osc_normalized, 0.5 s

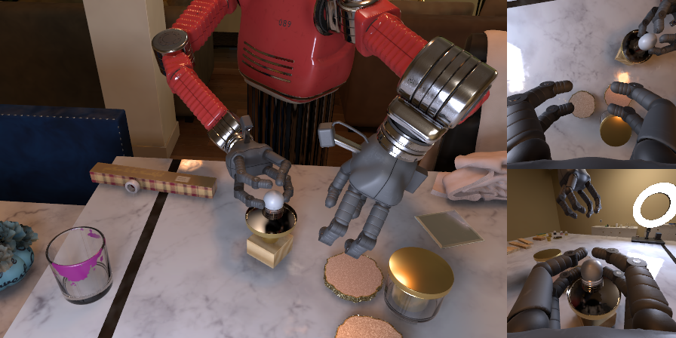R 476 427 145, 32 95 2, 95 -32 0, 5, tips 18 -13 143, 18 8 142, -18 24 146, -18 -23 147. L 522 605 213, 20 -30 -93, -83 -56 0, 50, tips 18 33 132, 18 -33 132, -18 -33 132, -18 32 132. Camera 895 859 610, -54 -62 -57, -76 65 1

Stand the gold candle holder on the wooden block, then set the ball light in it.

[-0.001, 0.005, -0.077, 0.000, 0.000, 0.000, 0.53, 0.000, -0.095, 0.019, 0.000, 0.115, 0.024, 0.000, 0.114, 0.026, 0.000, -0.112, 0.027, 0.000, 0.000, 0.000, 0.000, 0.000, 0.000, 0.21, 0.000, 0.000, 0.000, 0.000, 0.000, 0.000, 0.000, 0.000, 0.000, 0.000, 0.000, 0.000]
